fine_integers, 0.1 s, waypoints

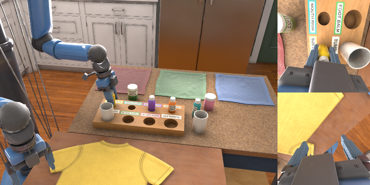R 533 -123 908, 0 0 -100, 0 -100 0, 94. L 346 309 869, 19 11 -97, 50 -87 0, 31. Base. Camera 1111 -221 1541, -61 55 -57, 67 74 -1
53318,-12313,90765,31414,1,-5,9400,34564,30940,86866,-29594,-7929,-3353,3086,0,0,0

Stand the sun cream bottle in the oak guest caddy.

53325,-12323,90762,31415,1,-3,9400,34578,30946,86693,-29592,-7926,-3369,2801,7,12,-5
